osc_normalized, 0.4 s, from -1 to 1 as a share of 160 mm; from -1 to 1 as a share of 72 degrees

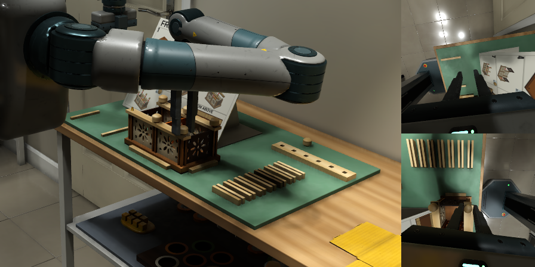R 421 -156 129, 0 0 -100, -99 13 0, 31. L 516 264 165, 0 0 -100, 100 -1 0, 36. Camera -596 -1293 747, 64 67 -38, 74 -67 5

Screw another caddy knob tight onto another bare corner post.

[0.005, 0.003, 0.002, -0.001, -0.006, -0.001, 1.00, 0.000, 0.000, 0.000, 0.000, 0.000, 0.000, 0.44]
